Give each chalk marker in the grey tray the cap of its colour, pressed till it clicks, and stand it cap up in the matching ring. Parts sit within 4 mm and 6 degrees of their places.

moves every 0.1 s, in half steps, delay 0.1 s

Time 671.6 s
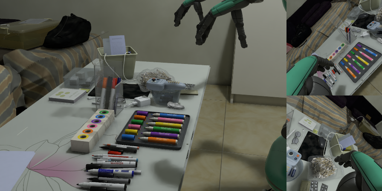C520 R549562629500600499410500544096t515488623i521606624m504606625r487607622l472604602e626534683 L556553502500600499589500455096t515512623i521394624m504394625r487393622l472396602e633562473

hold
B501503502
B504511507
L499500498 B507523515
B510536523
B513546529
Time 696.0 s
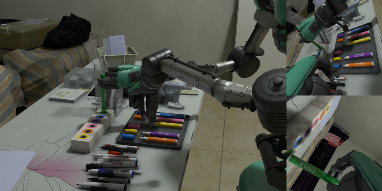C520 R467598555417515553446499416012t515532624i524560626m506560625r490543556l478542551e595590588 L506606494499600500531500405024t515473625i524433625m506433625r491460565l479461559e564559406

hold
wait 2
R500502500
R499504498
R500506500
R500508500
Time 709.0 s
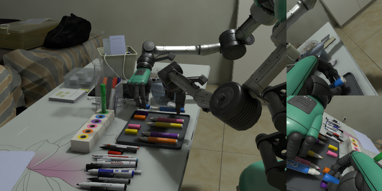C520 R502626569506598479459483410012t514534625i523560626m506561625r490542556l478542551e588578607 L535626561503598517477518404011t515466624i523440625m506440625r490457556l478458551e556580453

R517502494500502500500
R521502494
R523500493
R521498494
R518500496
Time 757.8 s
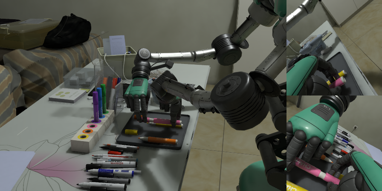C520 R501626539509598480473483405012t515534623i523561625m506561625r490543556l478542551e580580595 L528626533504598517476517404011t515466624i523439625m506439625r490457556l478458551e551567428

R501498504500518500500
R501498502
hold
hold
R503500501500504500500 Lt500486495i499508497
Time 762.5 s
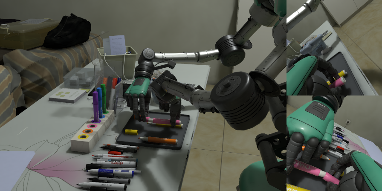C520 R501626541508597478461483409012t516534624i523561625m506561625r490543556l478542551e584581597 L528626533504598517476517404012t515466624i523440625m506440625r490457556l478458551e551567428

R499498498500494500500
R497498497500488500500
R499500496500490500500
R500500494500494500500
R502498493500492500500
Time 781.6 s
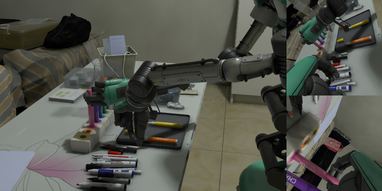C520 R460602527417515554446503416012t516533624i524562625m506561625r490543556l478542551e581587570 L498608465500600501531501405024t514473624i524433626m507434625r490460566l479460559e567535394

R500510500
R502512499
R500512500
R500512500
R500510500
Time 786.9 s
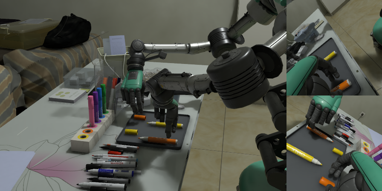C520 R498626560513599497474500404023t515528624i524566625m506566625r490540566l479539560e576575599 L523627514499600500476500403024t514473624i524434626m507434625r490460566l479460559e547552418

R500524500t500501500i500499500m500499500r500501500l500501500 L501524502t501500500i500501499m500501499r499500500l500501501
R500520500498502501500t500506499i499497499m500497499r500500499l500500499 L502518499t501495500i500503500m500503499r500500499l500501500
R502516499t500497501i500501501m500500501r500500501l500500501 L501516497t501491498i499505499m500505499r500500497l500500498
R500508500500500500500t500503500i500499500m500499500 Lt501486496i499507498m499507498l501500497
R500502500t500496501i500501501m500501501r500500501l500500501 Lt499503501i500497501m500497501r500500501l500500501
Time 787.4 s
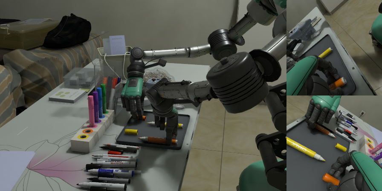C520 R498633560513599496473499404015t515533623i523563625m506563625r490540565l479539559e576576598 L524633514500600500476500403014t516467623i524439625m506438624r490460565l479461559e547555420

L500502500t499505501i500496501r500500502l500500502
Rt500497500i500501500 Lt499506502i500495502m500495502l500500502
Rt500503500i500497500m500497500 Lt500506501i500496500m500496501r500500501l500500501
Rt500505500i500494500m500495500 Lm500498500
Ri500495500m500495500 Li501497500
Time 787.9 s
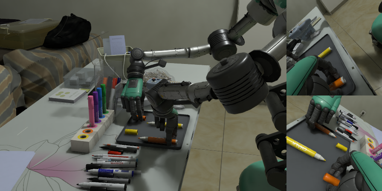C520 R498633560513599496473500404019t515530624i523564625m506564625r490540566l478539560e576576598 L524634514500600500476500403022t515472625i523435626m506434626r490460565l479461559e547555420

Rt500499500i500498500m500497500 Li500499500
Rt500507498i500497499m500497499r500500499l501500499 Li500501500
Rt501514496i499494498m500495497r500500497l501500497 Li500501500
R500496500t502519494i499492497m499493496 L500498500
R500478500r500500497 L500492500
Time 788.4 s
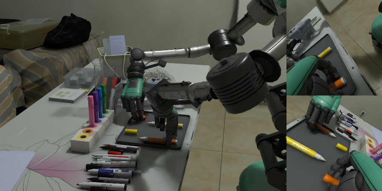C520 R498633560513599496473500404013t515532624i524560626m507560626r490540565l479539559e576576598 L523634514500600500476500403025t515474625i524434625m506434625r490460566l478461560e547555420

R500462496498502501500t502518494i498491497m499491497r500500497l501500497 L500484500t500500499
R495460470493508503500 L500476500t500499500
R492472443485514506500r500500497 L502472499
R488484428481516507500m500492496r500500497l500500498 L500474500t500499500
R488496428481518507500 L500478500
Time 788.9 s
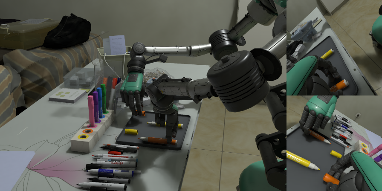C520 R497626554511599490468494405012t515533624i523560626m506560626r490540561l479539555e578577598 L524630513500600500476500403025t515474625i524434626m506434625r490460566l478461560e547553419

R492500443485514506500r500501497l500500498 L501486502
R496502465491510503500 L501492502
R498500484494504502500
Ri499491497r499501499l500501499 L500496500
hold
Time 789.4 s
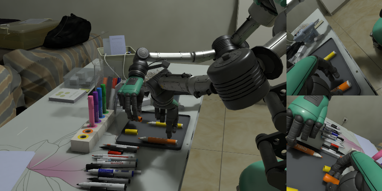C520 R495626541506598479459483410012t515533624i523560626m506560625r490541557l479539552e580581593 L523627514500600500476500403024t515473624i524434626m506434625r490460566l478461560e547552418

hold
Rr500502499l500501499 L501514497500502500500t500498500i500502500m500502500
L500528496t500496499i500503499
L500530496500502500500t500498500i500502500e498506505
Re498498507 L499522498501502502500t500496499i500503499m500502499
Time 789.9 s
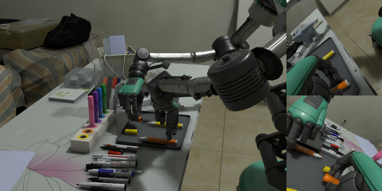C520 R495626541506597478459482410012t515533624i523560626m506560625r490543556l478541551e580581593 L524629513500600500475500403021t515471624i524435625m506435625r490460566l478461560e547553419

L500518500t501491498i499505499m500504498r500499498l501499498
L500516500t500501500i500499500m500500501r500500501l501500500
Li500498501m500499501r500500501
Lt499505502i500497501
hold
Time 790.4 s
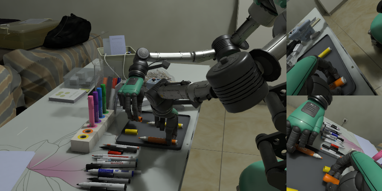C520 R495626541506597478459482410012t515533624i523560626m506560625r490543556l478541551e580581594 L523634513500600500474500403017t515469624i524437625m506436625r490460566l479461559e547554420

R500498500
hold
hold
Lt500492500i500506500m500505500
Lt500492499
Lt500492499i500506500m500505500
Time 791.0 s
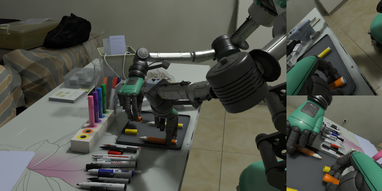C520 R495626541506597478459482410012t515533624i523560626m506560625r490543556l478541551e580581594 L523634513500600500474500403015t515468625i524438626m506438626r490460566l479461559e547554420

Lt500496499i500502499m500501499
Lt501490497i499505498m500504498r500500499l500500499
Lt502483494i499507497m500507496r500500497l500500497
Lt502480493i498509497m499509496
Lr500500497
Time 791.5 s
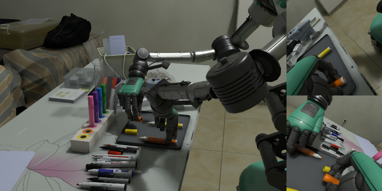C520 R495626541506597478459482410012t515533624i523560626m506560625r490543556l478541551e580581594 L523634513500600500474500403012t515466625i524439626m507439625r490460565l479461559e547554420

L500488500r500500497l501499497
L500468500t502482494i499510497r500500497
L504458518504500499500r500500497
L511466547511498496500r500500497l500500498
L518480572518498496500
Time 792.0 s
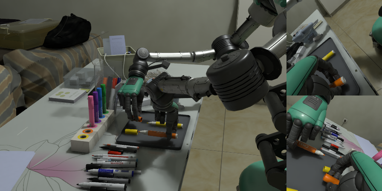C520 R495626541506597478459482410012t515533624i523560626m506560625r490543556l478541551e580581594 L524628515500600502474502403011t515466625i524440626m506439625r490460560l479460554e546553419

L517492579521498494500r500499497l500500498
L514498567518500496500e493522533
L511502547514500497500e495514526
L505500526r499499499l500499499e499508513
L504500511
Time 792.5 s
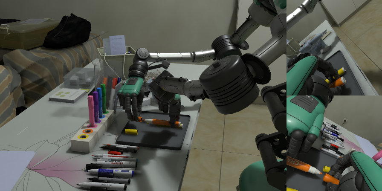C520 R495626541506597478459482410012t515533624i523560626m506560625r490543556l478541551e580581594 L528626532504599516476517404011t515466625i524440626m506439625r491459557l479460552e545558426

hold
Lr500498499l500499499
hold
R504500500500502500500
R511500502500506500500
R518498502500506500500
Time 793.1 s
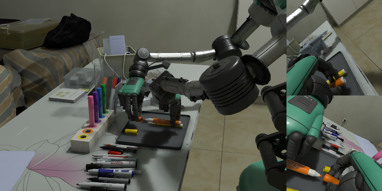C520 R495626541506597478458482411012t515533624i523560626m506560625r490543556l478541551e580581594 L528626533504599517476517405011t515466625i524440626m506439625r490457556l478458551e545559427

R523498498500504500500
R526500495
R523500493
R516498496
hold
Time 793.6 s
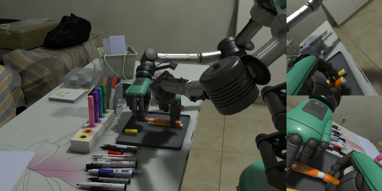C520 R501626540505597478456482412012t515533624i523560626m506560625r490543556l478541551e586583596 L528626533504599517476517405011t515466625i524440626m506439625r490457556l478458551e545559427

hold
hold
R502500499
R504500499499500498500
R503500497
R500498496500498500500
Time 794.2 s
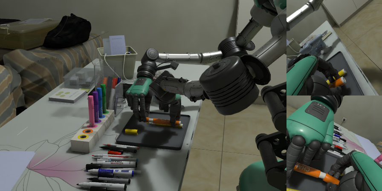C520 R502626540506597478456483412012t515533624i523560626m506560625r490543556l478541551e587583596 L528626533504599517476517405011t515466625i524440626m506439625r490457556l478458551e545559427

R500498496500492500500
R502498495500486500500
R503500497500480500500
R503500497500480500500
R503498497500486500500
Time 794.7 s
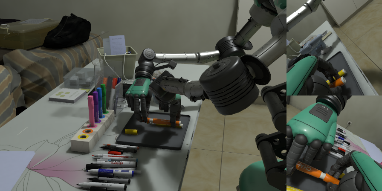C520 R502626539508597479466483408012t515533624i524560626m506560625r490543556l478541551e584582595 L528626533504599517476517405011t515466625i524440626m506439625r490457556l478458551e545559427

hold
hold
hold
R502492499501496508500 L496498500503500507500
R502484499504492518500 L490498502504498518500
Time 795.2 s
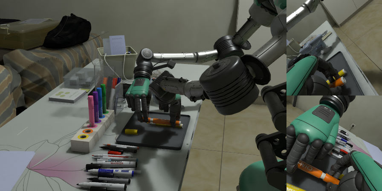C520 R502626539509597479470482406012t515533624i524560626m506560625r490543556l478541551e582582595 L528626533504599517476517405011t515466625i524440626m506439625r490457556l478458551e545559427

R498474501508492527500 L485498501508498527500
R492468501510496533500 L484498504509500535500
R490466502510498537500 L484498502510500537500
R494466500508500540500 L482498504510500539500
R496468500508500540500 L482498504510500539500
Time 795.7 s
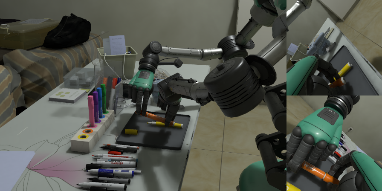C520 R500619539483598486479483404012t515533624i524560626m506560625r490543556l478541551e587582599 L523626534478594524472517406011t515466625i524440626m506439625r490457556l478458551e547558424

R496470500510498537500 L482500503510498539500
R497472499510498537500 L484502502510498539500
R501474497510498537500 L484504502510500539500
R506478498510500539500 L485506501510500539500
R507482497510500539500 L485508501510498539500
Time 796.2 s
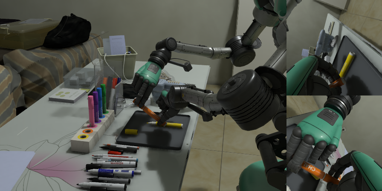C520 R498612539454589493485485402012t515533624i524560626m506560625r490543556l478541551e595583603 L518626535450581532467516407011t515466625i524440626m506439625r490457556l478458551e553564420

R513490495510498537500 L490514502510498539500
R515496494510498537500 L490518502510500537500
R517502494509498535500 L494520500510500537500
R517504494508498533500 L494520500508500533500
R515504494507498525500 L498516501505498526500
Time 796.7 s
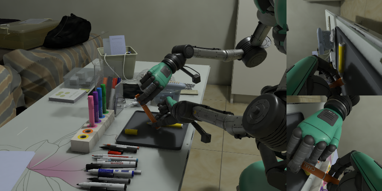C520 R500608538426567500490489401012t515533624i524560626m506560625r490543556l478541551e607585605 L514629536426555538462513408011t515466625i524440626m506439625r490457556l478458551e567576421

R511502496504500516500 L497510499504498516500
L500504500503500507500
R502500499501500502500 L500500500
Lt502482494i498510496
hold
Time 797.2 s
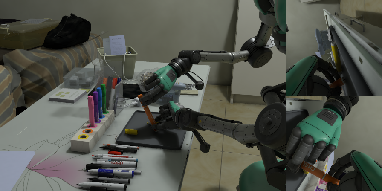C520 R502609538419559502492491401012t515533624i524560626m506560625r490543556l478541551e612585605 L513630536420546540461512409011t515466625i524440626m506439625r490457556l478458551e575582423

hold
Re485480527
Re466460553
R499500503e459448562
Re458448554
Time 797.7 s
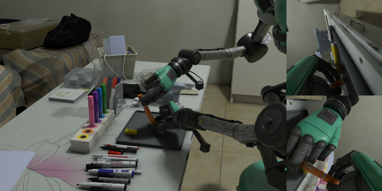C520 R502609538419559502492492401012t515533624i524560626m506560625r490543556l478541551e609581611 L513630536420546540461512409011t514466625i523440625m506439625r490457556l478458551e575582423

Re460448547
Re462450540
R501500502e463452533
Re467454527 Lt502484495i499509497m500507497
R503500501500502504500e484474514 Lt501493498i499504499m500503499
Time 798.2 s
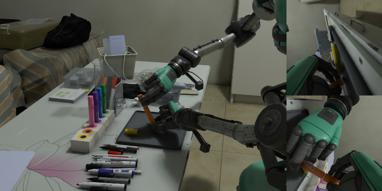C520 R502609538419559501492491401012t515533624i524560626m506560625r490543556l478541551e599569622 L513630536420546540461512409011t514466625i523440625m506439625r490457556l478458551e575582423

R504502499502502510500 Lt500501500i500499500m499500500
R506504498501500508500 L512494491t500501500m500499500
Rm499493497l500501500 L526482479497500499500t500501500i500498500m500498500
L520480452493500492500t500502500i500498500m500498500
L500482425487500481500t500504500i500496500m500496500
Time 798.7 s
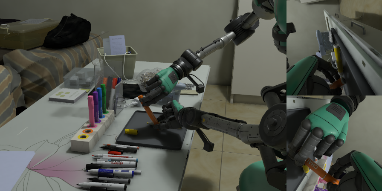C520 R502609538416555502492491401012t515533624i524560626m506560625r490543556l478542551e598567623 L517628533421547539461511408015t514468625i524438625m506437625r490457556l478458551e576581420

R503500497503502503500 L478484408482500475500t501505500i500496500r500502504l500501504
R509500495507508506500 L471482406479500472500m501498500r500501504l500501503
R514496493509514512500 L464472422478500470500r500502507l501502506e421376461
R518494491512520515500 L459458443477498468500l500501503e427386482
R522496490513524519500 L458444467477498468500r500500504e432400502
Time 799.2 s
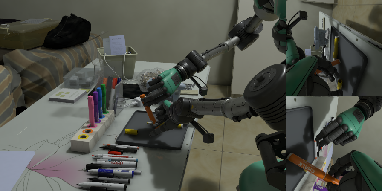C520 R504609537414550510486496401012t515533624i524560626m506560625r490543556l478542551e602571620 L511624512434569529463504407024t515473625i523434625m506434626r490459561l478460555e562557406

R524498489514526520500 L456434484475500469500r500500502l500500502e439418514
R526498488512526521500 L453428494475502469500r500500502
R526498488510528522500 L454426498477502466500
R526498488510528522500 L455426500477500468500r500500502l501500502
R524500489511528524500 L458428503477500468500
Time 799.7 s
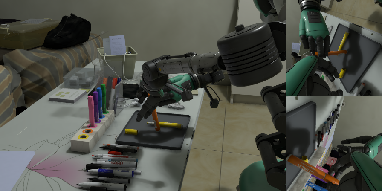C520 R510608535412535532466501406012t515533624i524560626m506560625r490543556l478542551e617586605 L501610507454587514463495407024t515473625i523434625m507434626r490459565l478461558e548538409

R522502490510526522500 L473436519477500468500
R518502491507522519500e552518423 L492448541477500468500e446470573
R515500494505516513500e541510438 L516464567479500472500r500501500e449474585
R509500497503512509500 L538482586481502477500e454484590
R506498498503506507500 L548496589485502482500e464494586
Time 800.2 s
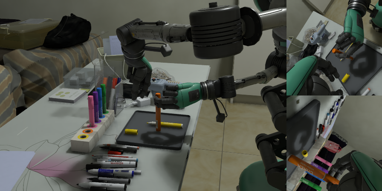C520 R515608534417517553446500416012t515533624i524560626m506560625r490543556l478542551e631592585 L499596516481598493459486410024t515473625i523434625m507434626r490460566l479461559e536530425

R501500497 L547500581488500485500
L536500561491500488500
R500498500500500500500 L524500542495500491500
L512500521
hold
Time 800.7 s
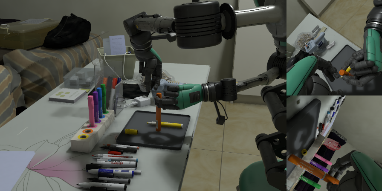C520 R516608534418515555445499417012t515533624i524560626m506560625r490543556l478542551e632593583 L508596532492598485457483411024t515473625i523434625m507434626r490460566l479461559e529530442

L503498501
hold
L500500500
R500500500 L506502498
R500502500 L516508496
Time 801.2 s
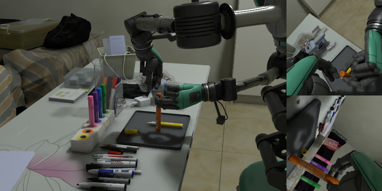C520 R516608534418515555445500417012t515533624i524560626m506560625r490543556l478542551e632593583 L509596533492599485457483411024t515473625i523434625m507434626r490460566l479461559e529530443

R500504500 L518512496
R500504500 L509514497
L502516499
R498502501 L500518500
L500518500
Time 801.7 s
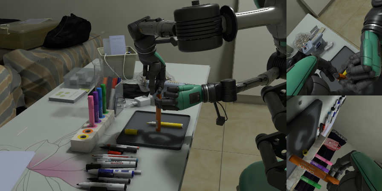C520 R515608534418515555445500417012t515533624i523560626m506560625r490543556l478542551e632593583 L511599532492599485457483411024t515473625i523434625m507434626r490460566l479461559e530532442

R499502503 L500518500
R497502503 L499522498i501497501e500502504
L499524496
Rt502516494i498489496 L498522494i501493502
Li501492503
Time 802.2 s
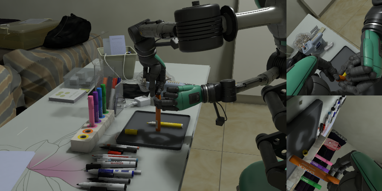C520 R515609534417515554445499417011t514534624i524560626m506561626r490543556l478542551e631592583 L511601533492599486457484411022t515473625i523439623m507434626r490460566l479461559e530532443

L497522493i501490504
Li502488504
Li502487504
Rt502514496i499490497m500492497 L497510493i502485504
Rt502513496i499491497 L497490493i502484504
Rt502512496m500493497 L493470481i502484503
Rt502513496i499492497m500495498 L486456467
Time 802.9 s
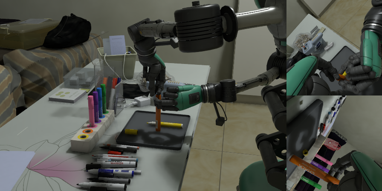C520 R515609534418515555445499417012t514533624i524560626m506560625r490543556l478542551e631593583 L511600532492599486457484411024t515473625i524434626m507434625r490460566l479461559e530532442

L472456442i500503499
Rt502513497i499493498 L463470418498498501500i499509499e517482442
R500488500t501512497m500496499 L459486402500492500500i499510498e525488431
R499468498 L463500396504484499500e535496421
R484450491 L473512395506476498500e543504416
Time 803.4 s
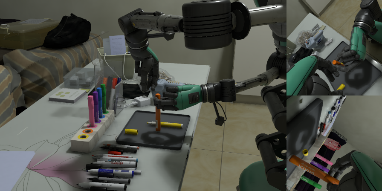C520 R515608534418515555445500417012t515533624i524560626m506560626r490543556l478542551e631593583 L504592516492599485459483410026t515473625i524431626m507434625r490460566l479461559e533528430

R461448476m500495498 L485524397508468499500e551508415
R435460462e432516461 L488528398508464499500e559508418
R418478452e398510472 L488530400508462499500e562506426
R408488447t502512497e376502482 L489530402508462499500
R405492446e384496471 L491532401508464499500
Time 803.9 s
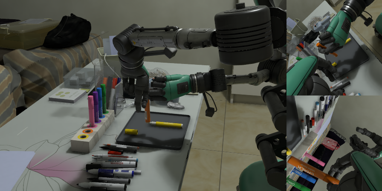C520 R503598527418514555444500417012t514533624i524560626m507561626r490543556l478542551e618595577 L499597490496599491486490402024t515473625i524434625m507434625r490460566l479461559e547529409

R405492446 L491532401508464499500
R405492446 L491530401508464499500
R403492453 L491526407508464499500
R399496465500496500500e408464466 L491524418506468500500
R406502488e405456497 L492518439504476500500
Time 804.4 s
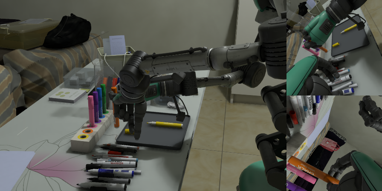C520 R478596514418514555444500417012t515533625i524560626m507561626r490543556l478542551e593592565 L497605465499600498518498402024t515473625i524434625m507434625r490460566l479461559e563531395

R416508514e419458517 L495512459504486499500
R438512528e449472517 L499508479502492499500
R460510524e474484510 L499502492
R480504514
hold
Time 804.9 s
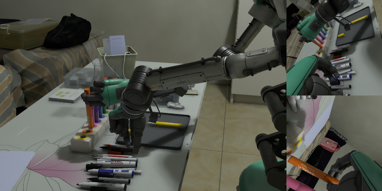C520 R459597515417514554445500416012t515533625i524560626m507561626r490543556l478542551e576584565 L495608455500600501531501405024t515473625i524434625m507434625r490460566l479461559e568530393

hold
Rt503512496
hold
R500502500
R497504497e491496499
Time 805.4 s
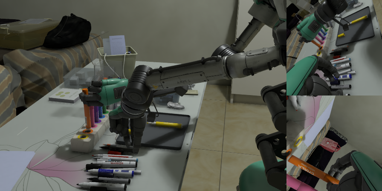C520 R458598516417514554446500416012t515533625i524560626m507561626r490543556l478542551e575583566 L495608455500600500531500405024t515473625i524434625m507434625r490460566l479461559e568530393

R493506494e487492500
Re486492503
R499506498
R501506502
R502508499
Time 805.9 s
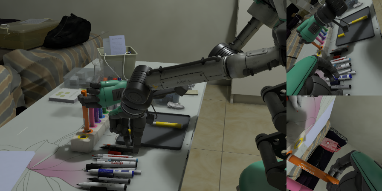C520 R457599515417514554446500416012t516533624i524560626m507561626r490543556l478542551e573582566 L495608455500600500531500405024t515473625i524434625m507434625r490460566l479461559e568530393

R502508499
R502510499
R500498500
hold
hold
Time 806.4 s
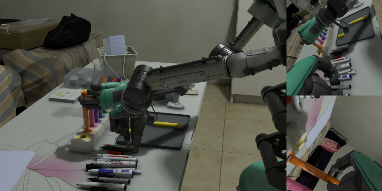C520 R458600515417514554446500416012t515533624i524560626m506561626r490543556l478542551e573582566 L496608455500600500531500405024t515473625i524434625m507434625r490460566l479461559e568530393

hold
hold
hold
R501498502
R501494502
hold
